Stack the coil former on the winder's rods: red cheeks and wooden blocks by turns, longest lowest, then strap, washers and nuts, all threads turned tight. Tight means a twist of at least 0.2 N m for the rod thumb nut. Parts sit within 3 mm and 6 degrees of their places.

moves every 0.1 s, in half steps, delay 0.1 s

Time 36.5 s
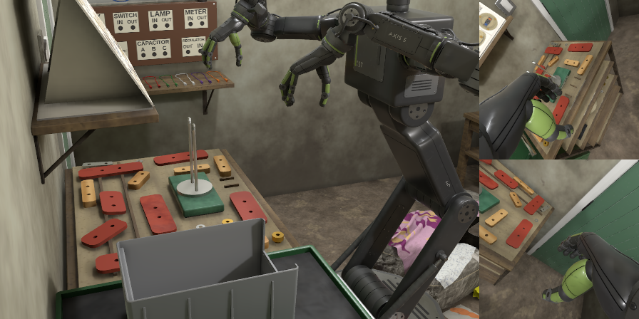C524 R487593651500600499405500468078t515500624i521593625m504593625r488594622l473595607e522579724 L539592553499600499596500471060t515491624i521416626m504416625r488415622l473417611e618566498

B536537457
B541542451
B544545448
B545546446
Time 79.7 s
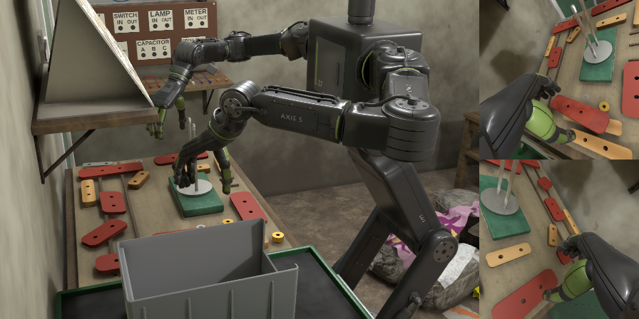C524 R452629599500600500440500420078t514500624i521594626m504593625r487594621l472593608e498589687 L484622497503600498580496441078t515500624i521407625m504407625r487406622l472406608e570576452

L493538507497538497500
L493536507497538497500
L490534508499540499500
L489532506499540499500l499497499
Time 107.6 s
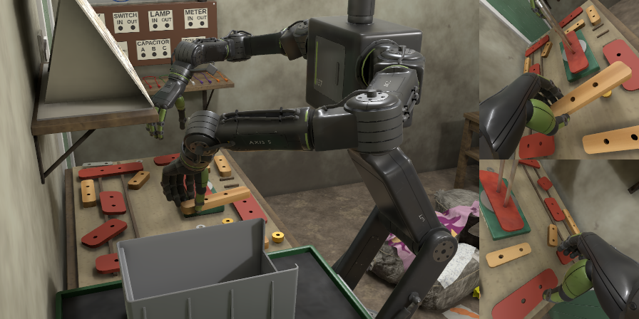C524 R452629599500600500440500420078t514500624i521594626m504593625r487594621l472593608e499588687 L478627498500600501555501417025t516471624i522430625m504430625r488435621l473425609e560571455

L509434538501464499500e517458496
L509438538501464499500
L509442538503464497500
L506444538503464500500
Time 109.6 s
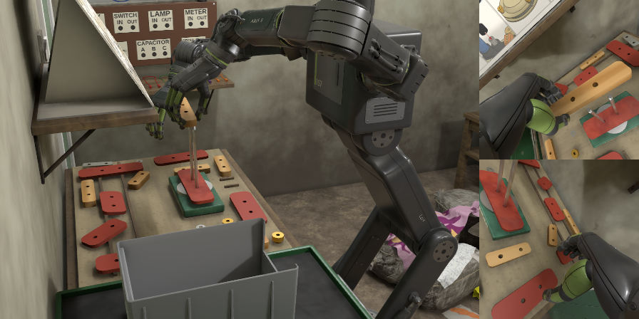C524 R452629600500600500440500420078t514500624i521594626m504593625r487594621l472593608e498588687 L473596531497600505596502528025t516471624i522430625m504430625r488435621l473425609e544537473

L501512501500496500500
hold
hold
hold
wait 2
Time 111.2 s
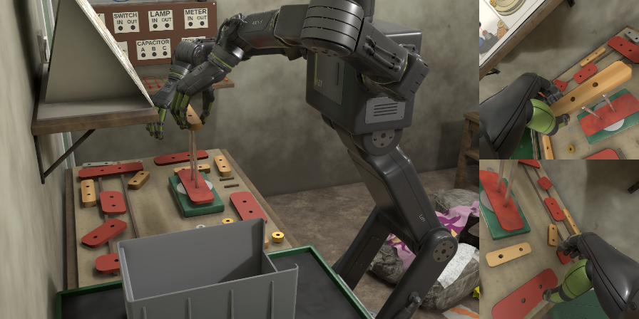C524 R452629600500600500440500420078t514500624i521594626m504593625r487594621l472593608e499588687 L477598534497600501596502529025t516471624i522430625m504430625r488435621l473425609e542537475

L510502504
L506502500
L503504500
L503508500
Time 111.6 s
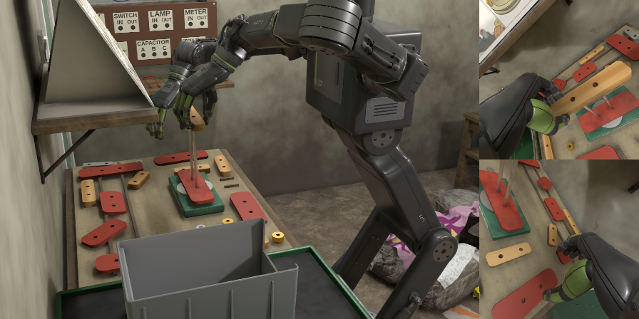C524 R452629600500600500440500420078t514500624i521594626m504593625r487594621l472593608e499588687 L477599535497600501596502529025t516471624i522430625m504430625r488435621l473425609e542537476

L504510498
L504514498
L504516498
L503518500
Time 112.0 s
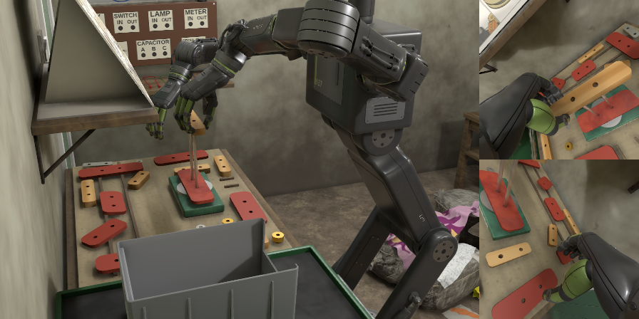C524 R452629600500600500440500420078t514500624i521594626m504593625r487594621l472593608e499588687 L477602535497600501596502529025t516471624i522430625m504430625r488435621l473425609e541538475

L503512500
hold
hold
hold
L504508498
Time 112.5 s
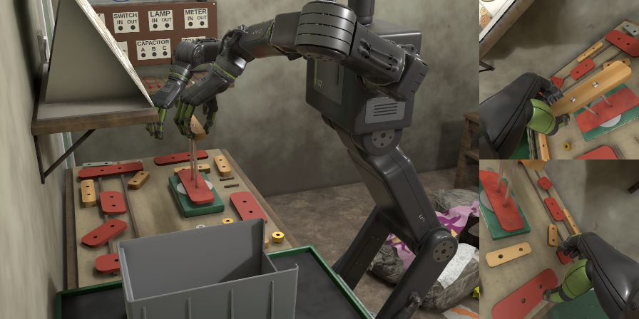C524 R452629600500600500440500420078t514500624i521594626m504593625r487594621l472593608e499588687 L478604535498600501596502529025t516471624i522430625m504430625r488435621l473425609e540539475

L503522497
L503540497e488516505
L503554500e483524504
L503572500e476536505
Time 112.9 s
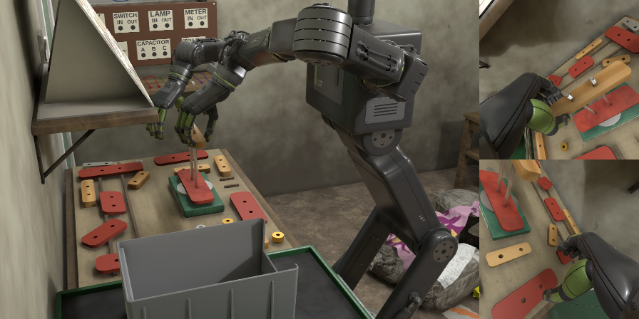C524 R452629600500600500440500420078t514500624i521594626m504593625r487594621l472593608e499589687 L477612535498600501596502529025t516471624i522430625m504430625r488435621l473425609e538543476

L504584498
L504586498
L504582498
L504568498e481542507
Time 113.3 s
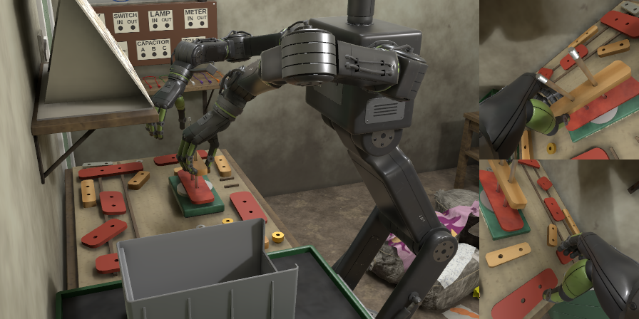C524 R452629600500600500440500420078t514500624i521594626m504593625r487594621l472593608e498588687 L477631535498600501596502529025t516471624i522430625m504430625r488435621l473425609e532554476

L503554500499500501500e482530511
L503536500
L504522498
L504512498
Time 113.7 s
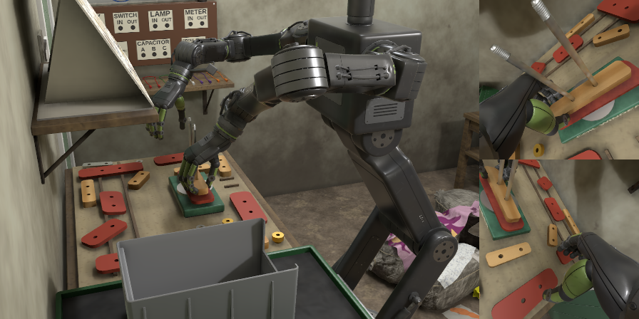C524 R452629600500600500440500420078t514500624i521594626m504593625r487594621l472593608e499589687 L477640535497600500596503529025t517471624i522430625m504430625r488435621l473425609e530559477

L503506500
hold
hold
R500498497500508500500 Lt502472489i499517495m500510497
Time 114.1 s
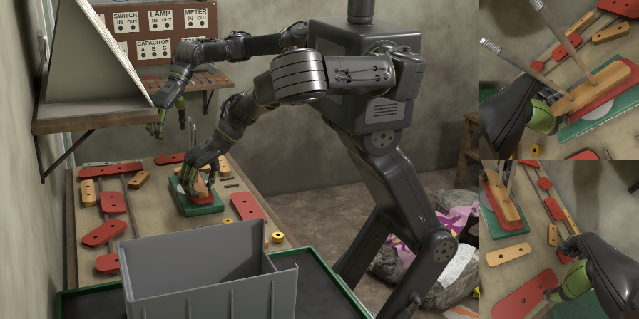C524 R452629600500600500440500420078t514500624i521594626m504593625r487594621l472593608e498589687 L477641535497600500596503529025t517471624i522430625m504430625r488435621l473425609e530560477

R496500496500516500500 Lt500490497i500506498m500503499r500501500
R491502492500524500500 Lt500501500i500499500m500499500r500499500l500499500
R488504492500530500500 L504496496t500503500i500497500m500497500r500496500l500496500
R487504491500534500500 L505482488500502500500t500505500i500495500m500495500r500494500l500494500
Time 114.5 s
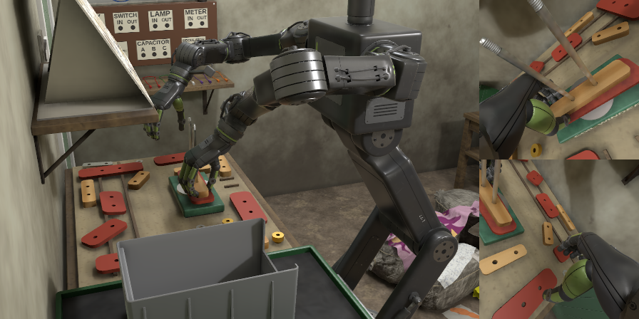C524 R449629599500600500428500431078t514500624i521594626m504593625r487594621l472593608e497590685 L478641535497600500596503529030t517473624i522428625m504429625r488434621l473424609e530560477

R484504491501536501500 L507468480500504500500t499517500i500486500m500486500r500486500l501492501
R484504491501538501500 L510464471500512500500t499515500i500489500m500490500r500487500l500494500
R485504489500538500500 L511470464500518500500t499510500i500496500m500495500l500498500
R485504489500538500500 L512478460501526499500t499502500
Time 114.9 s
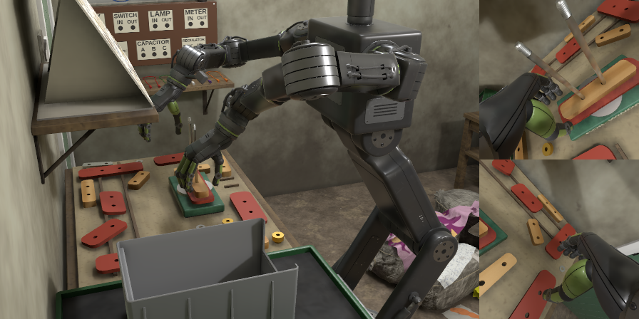C524 R445631597500600500412500453078t514500624i521594626m504593625r487594621l472593608e493593679 L479635529497600500598503521056t516488624i522417625m504417625r488420621l473416609e537555471

R484504491501538501500 L511486458501530499500e556486459
R484504491501538501500 L511494458500534500500
R484504491499538501500 L511496458500536500500e556506462
R484504491499538501500 L511498458500536500500i499500500e558514463
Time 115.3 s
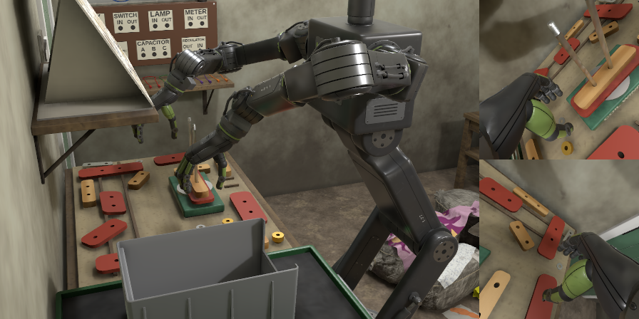C524 R441632595500600500402500480078t514500624i521594626m504593625r487594621l472593608e490595672 L481633520498600501600502497054t515488624i522419625m504418625r488419621l473416609e549554462

R483504492500536500500 L511500458500536500500e554518468
R485504492500536500500 L511502458500536500500e548520473
R485502492501538501500 L509500460500536500500e541518478
R484506494501538501500 L511504461499536499500e535520483
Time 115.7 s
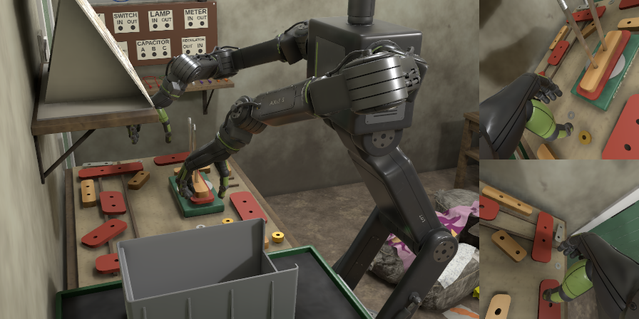C524 R438634593500600499400500505078t514500624i521594626m504593625r487594621l472593608e487597666 L482633512499600501596501474054t515488624i521419625m504418625r488419621l473416609e558557457

R483504492500538500500 L508502461500536500500e532516486
R483506492500538500500 L509506463500538500500e528524487
R483504492500538500500 L509504463499538501500
R484502494500536500500 L509504463499536501500
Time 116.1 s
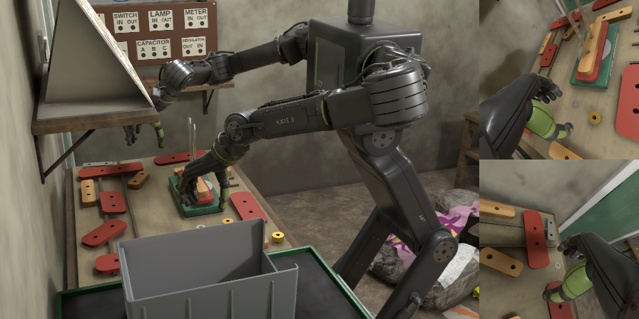C524 R434635592500600500406500533078t514500624i521594626m504593625r487594621l472593608e484599656 L484635504500600502586501449054t515488624i521419625m504418625r488419621l473416609e566561454

R485504492500536500500 L509506463497536500500
R484504494501538501500 L509506463499538499500
R483506492501538501500 L511506464500538500500
R483506492500538500500e492494449 L511508464500538500500
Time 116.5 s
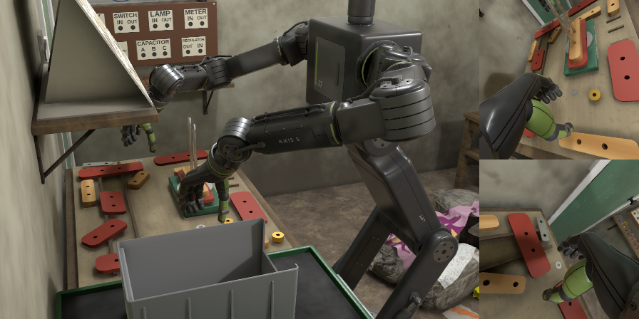C524 R430636590500600500419500558078t514500624i521594626m504593625r487594621l472593608e481600646 L486636495500600501569500428054t515488624i521419625m504418625r488419621l473416609e569567452

R484504494500538500500 L510508466499538501500
R483504495499538501500 L507508466499536501500
R483506495500536500500 L508512467499534499500
R483506495500536500500 L509514473499530499500
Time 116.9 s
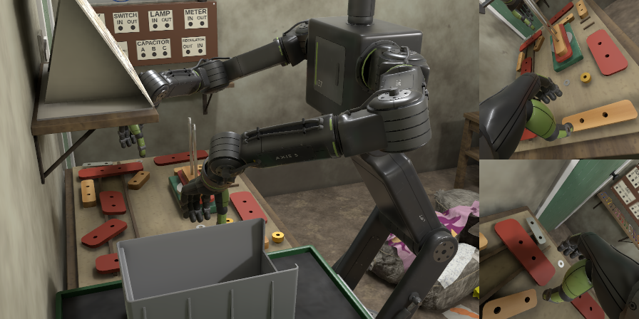C524 R425638588500600500441500581078t514500624i521594626m504593625r487594621l472593608e480599632 L487639486500600501545500411054t515488624i521419625m504418625r488419621l473416609e567572452

R484508494500536500500 L506516478499524501500
R486510495499532501500 L505518486499516501500
R490514496500526503500 L504520493500510500500e485504505
R494518500501518501500 L504512498
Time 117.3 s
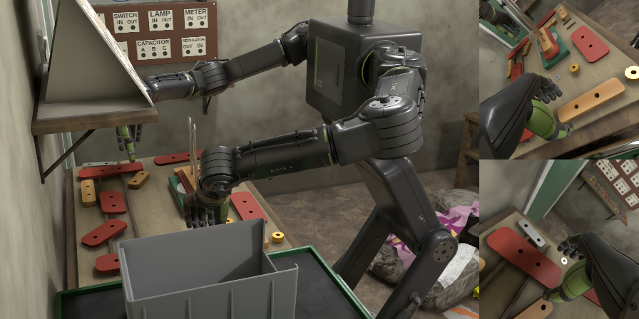C524 R422641586500600500462500593078t514500624i521594626m504593625r487594621l472593608e480598622 L488644482500600501532501405054t515488624i521419625m504418625r488419621l473416609e565574453

R496518502500512500500
R499510501
L500496503
hold
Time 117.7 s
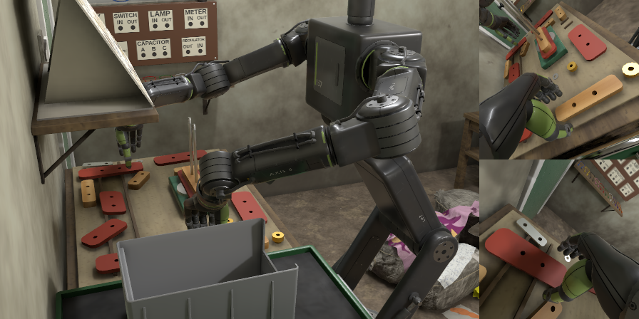C524 R421644586500600500467500594078t514500624i521594626m504593625r487594621l472593608e481598619 L488644482500600501532501405054t515488624i521419625m504418625r488419621l473416609e564574453

R502498504
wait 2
R502498504 L502498504
L500498506
R502498504
hold
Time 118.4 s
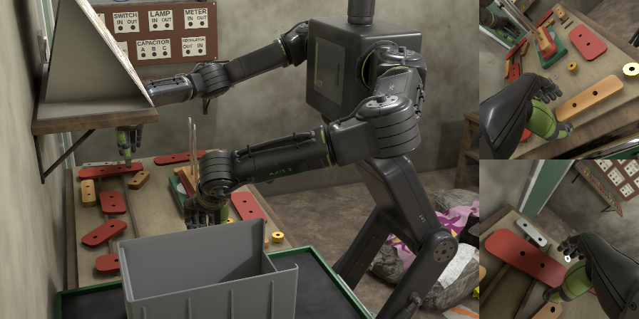C524 R421644586500600500467500594078t514500624i521594626m504593625r487594621l472593608e481598619 L488644482500600501532501405054t515488624i521419625m504418625r488419621l473416609e564574453

hold
hold
R503514503t501512500i500489500m500488500r500488500l500485502
R503530503500502500500
R503534503t500511500i500490500m500488500r500488500l500493501
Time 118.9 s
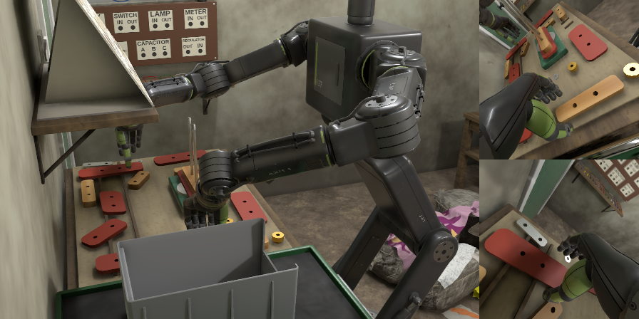C524 R421646586500600500467500594067t515506625i521588626m504587625r487588622l472584609e482600618 L488644482500600501532501405054t515488624i521419625m504418625r488419621l473416609e564574453

R503526503t500510500i500490500m500494500r500495500l500497500
R503514503t500503500i500495500m500495500r500495500
Rt500499500i500500499m500499500r500495500
Rt501518498i499491499m500495499
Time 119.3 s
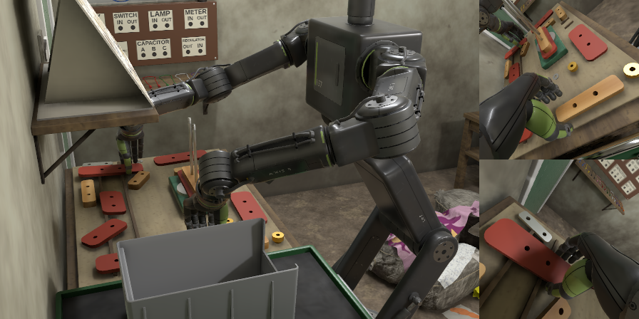C524 R421651586500600500468500595053t515512625i521580626m504580625r487579622l472578610e482601618 L488644482500600501532501405054t515488624i521419625m504418625r488419621l473416609e564574453

Rt503537491i499482497m500491498
Rt505550482i499474494m500486496
hold
Rt505548481i500470493m501482496r500496500l500507500 L502496504
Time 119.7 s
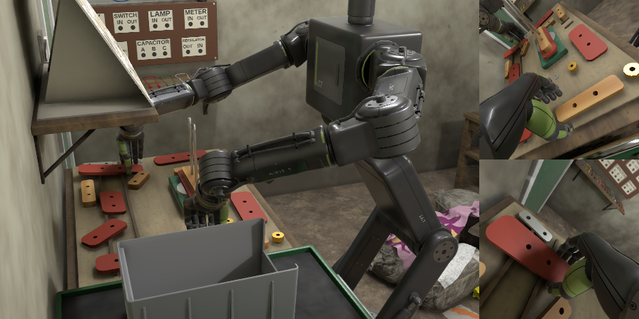C524 R421651586500600500468500595049t516516624i521580625m503580625r487577622l472578610e482601618 L488644482500600501532501405054t515488624i521419625m504418625r488419621l473416609e564574453

Rt504548481
hold
Rr500498500
hold
Rr500499500
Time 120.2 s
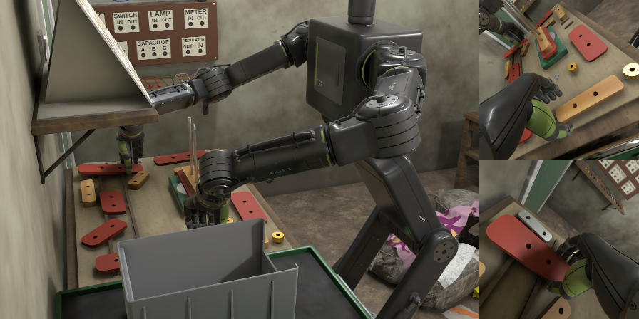C524 R421651586500600501468500595049t516516625i522580625m504580626r487576622l472585610e482601618 L488644482500600501532501405054t515488624i521419625m504418625r488419621l473416609e564574453

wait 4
R503484503499498501500
R504466501499496501500
R511452497499488501500
R519446493499482501500e489480527
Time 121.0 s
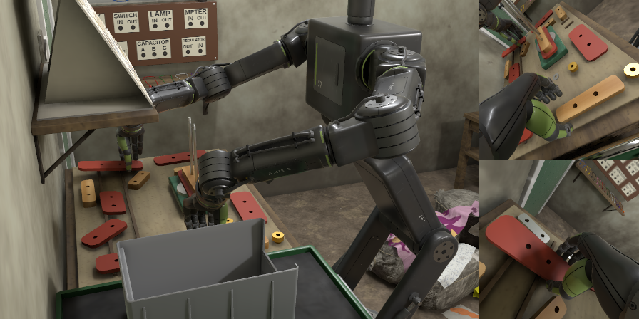C524 R422645586500600500464500593049t516516625i522581625m504580626r487576622l472585610e482600620 L488644483500600501532501405054t515488624i521419625m504418625r488419621l473416609e564574453

R528448490499474501500e484468539
R532456488499468501500e484468539
R536464487500464500500e491480537
R536464484500462500500e493482532
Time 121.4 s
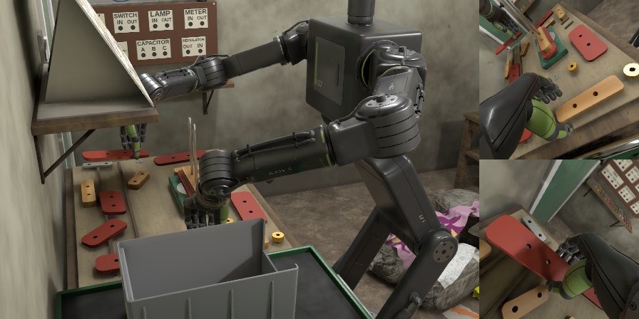C524 R428637583499600500447500585049t516516625i522581625m504581626r487576622l472585610e479596627 L488644483500600501532501405054t515488624i521419625m504418625r488419621l473416609e564574453

R535464483500462500500e492472530
R535464483497462500500e490462529
R535464483497462500500e490452529
R533462481499462501500e491446525
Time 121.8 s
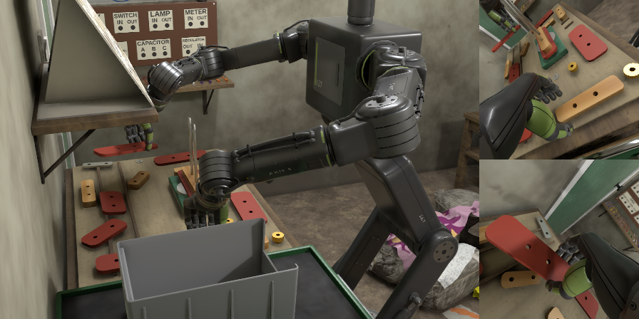C524 R435630578498600499425500566049t516516625i522581625m504581626r487576622l472585610e477590634 L488644482500600501532501405054t515488624i521419625m504418625r488419621l473416609e564574453

R533462481500464500500e493440520
R533460481499464499500e495448517
R532458480499462499500
R530456479497462500500
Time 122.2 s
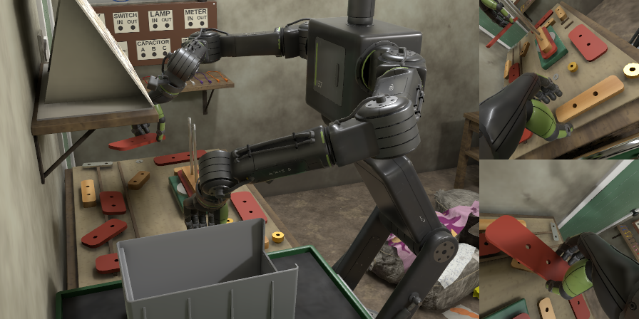C524 R443621573499600498408500539049t516516625i522581625m504581626r487576622l472585610e476577640 L488644482500600501532501405054t515488624i521419625m504418625r488419621l473416609e564574453

R529454477499462501500
R529454477500464500500
R529452477499464499500
R530450476497462500500
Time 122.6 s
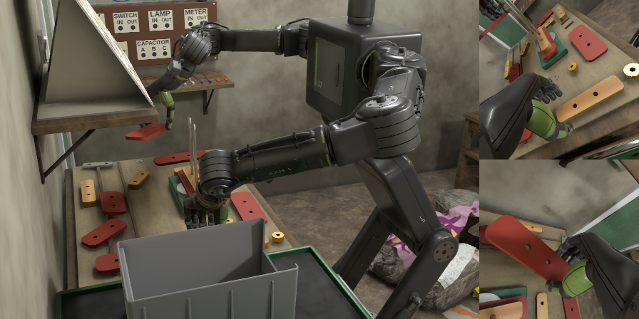C524 R449612567500600497401500512049t516516625i522581625m504581626r487576622l472585610e476573642 L488644482500600501532501405054t515488624i521419625m504418625r488419621l473416609e564574453

R529450477497462500500
R529452477499462499500e502474504
R529452477499464499500
R527456476497464500500
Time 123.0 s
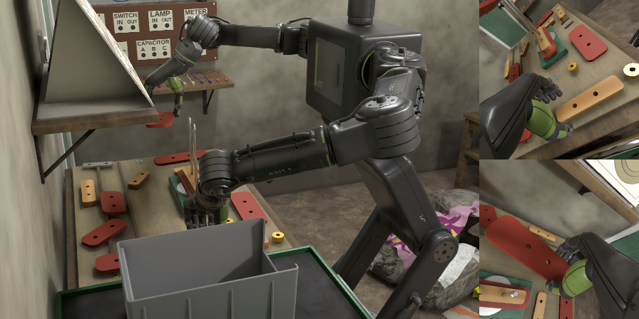C524 R455601562501600496401500484049t516516625i522581625m504581626r487576622l472585610e476567643 L488644483500600501532501405054t515488624i521419625m504418625r488419621l473416609e564574453

R523466480497470500500
R518480486499476499500
R514496491499484499500
R508508494499490499500
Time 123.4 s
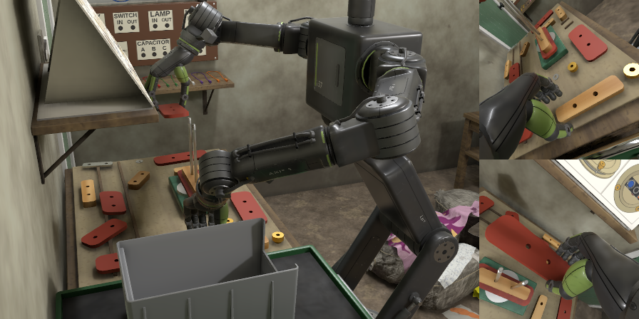C524 R459597558502600495406500466049t516516625i522581625m504581626r487576622l472585610e476566643 L488644482500600501532501405054t515488624i521419625m504418625r488419621l473416609e564574453

R504508498
hold
R502498504
hold
Rr500508500
Rr500519500
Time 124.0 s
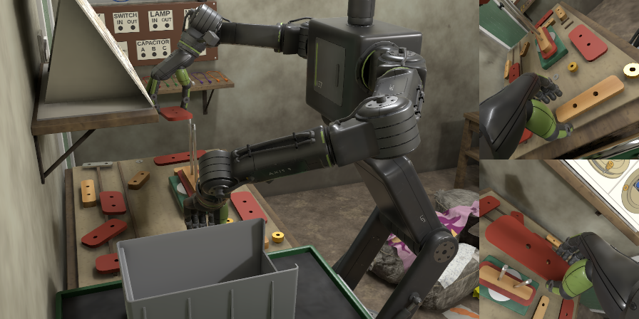C524 R459598557502600495407500464049t516516625i522581625m504581626r487576622l472585610e476567643 L488644483500600501532501405054t515488624i521419625m504418625r488419621l473416609e564574453

Rr501521500
R502498504499500501500r500515499
Rr500501500
Rr499495500
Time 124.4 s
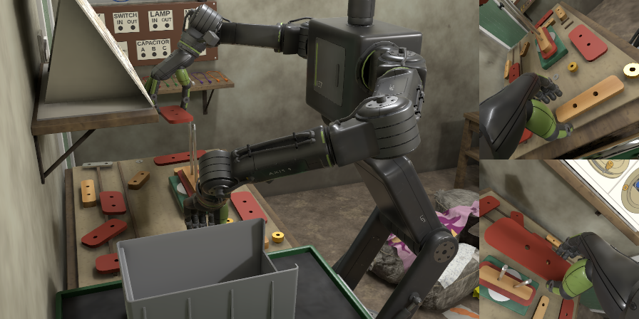C524 R459598557502600495407500464049t515517624i522581626m504581626r488597622l472585610e476567644 L488644482500600501532501405054t515488624i521419625m504418625r488419621l473416609e564574453

Rr500493500
hold
hold
R501496501
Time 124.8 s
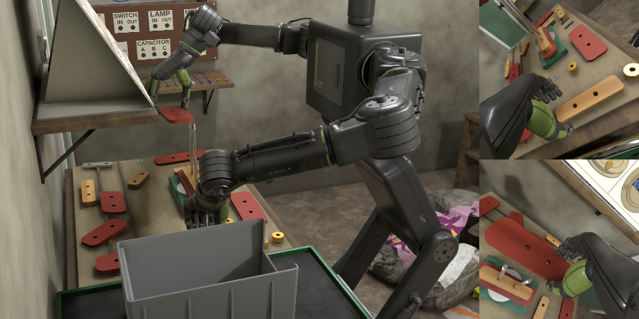C524 R459598557502600495407500464049t515517624i522581626m504581626r488590622l472585610e476567644 L488644483500600501532501405054t515488624i521419625m504418625r488419621l473416609e564574453

hold
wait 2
R513498504504500501500
R527498503507502504500
R537500504510502507500
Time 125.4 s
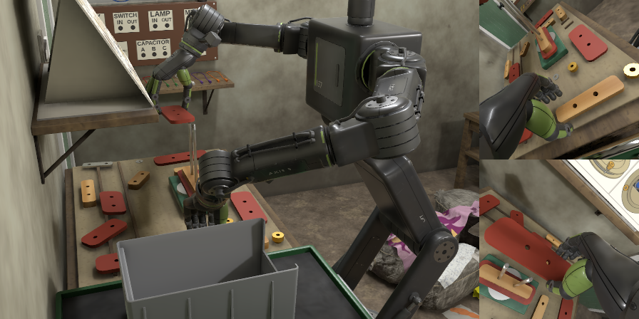C524 R461598557500600498406500465049t515517624i522581626m504581626r488590622l472585610e476566642 L488644483500600501532501405054t515488624i521419625m504418625r488419621l473416609e564574453

R540500504512504505500
R534502504510504504500
R526502504509502502500
R516502503506500503500
